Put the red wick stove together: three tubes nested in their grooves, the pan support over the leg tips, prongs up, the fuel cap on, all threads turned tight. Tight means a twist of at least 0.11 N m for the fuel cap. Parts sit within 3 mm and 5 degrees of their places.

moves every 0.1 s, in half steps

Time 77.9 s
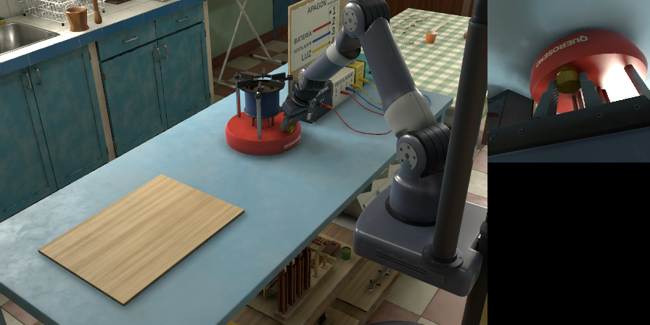C531 R531720677472588538419500441035e576608604

R502498499500552500500
R502498499500554500500
R502498499500556500500
R504498500500558500500
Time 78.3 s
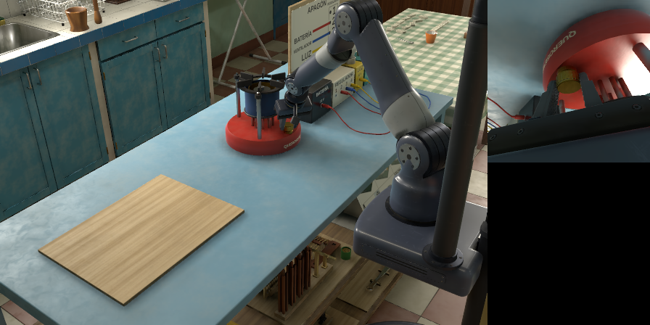C531 R531720677490588546402500478035e570608602

R504498500500558500500
R504498500500558500500
R504498498500548500500
R502498499500524500500
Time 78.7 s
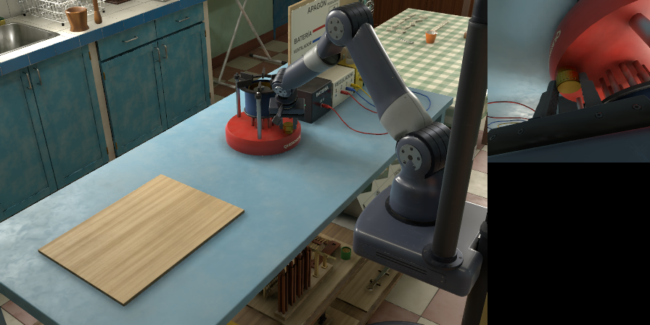C531 R531720677507588546401500515035e565611601

hold
hold
R502498499500500500510
R502498499500494500500
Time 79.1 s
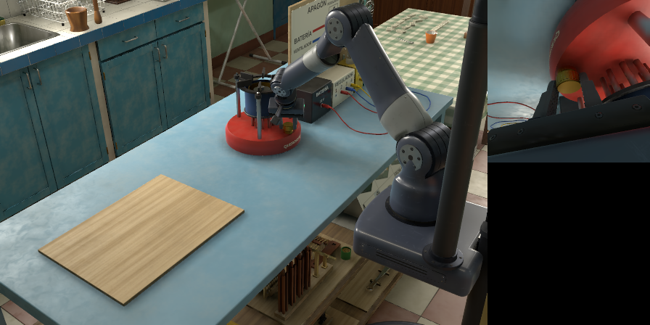C531 R531720677507588546401500515040e565611601

R502498499500470500500
R502500499501446502500
R502498499501440502500
R501498497498444501500
